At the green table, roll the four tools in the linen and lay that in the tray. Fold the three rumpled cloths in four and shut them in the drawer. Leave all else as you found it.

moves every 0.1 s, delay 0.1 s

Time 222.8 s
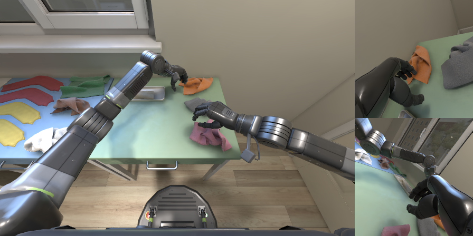C555 R523601312449581529437442551014t515532625i521561625m504561626r487562621l473564610e633582250 L506613377510599510430514430054t515488625i521419626m504418625r487418622l472415609e435589299 E500548

L490497501l500501500
L481496503500501500500t500499500r500501500
L470494505500502500500i500501500m500501500l500501500
L464493505t500500499i500500499r500502500l500501500
L459492506500502500500t500495499i500503499m500502499l500501500
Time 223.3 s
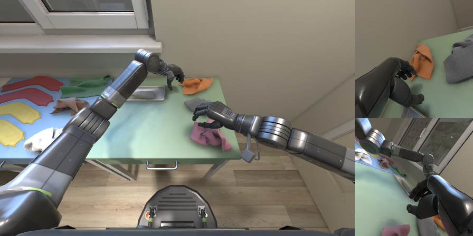C555 R523601312449581529437442551014t515532625i521561625m504561626r487562621l473564610e633582250 L498612378510599510429514431053t515487625i521419626m504419625r487419622l472417609e429588298 E500548

L459492506500503500500t500499500i500502500m500502500l500501500
L460492507t500496500i500502500l500501500
L460492507500502500500t499500500m500501500r500501500
L460492507500502500500m500501500l500501500
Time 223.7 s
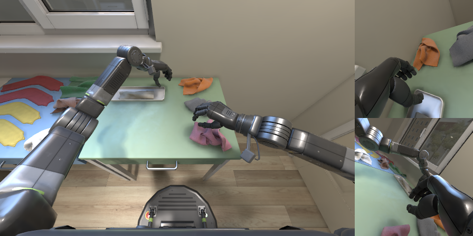C555 R523601312449581529437442551014t515532625i521561625m504561626r487562621l473564610e633582250 L482609381510599509427514433047t515484624i521422625m504421625r487420622l473418609e422586296 E500548

L461492506500502500500t500501500r500502500l500502500
L465492505500502500500m500501500
L470494504500502500500
L477495504t500495500i500502500m500501500
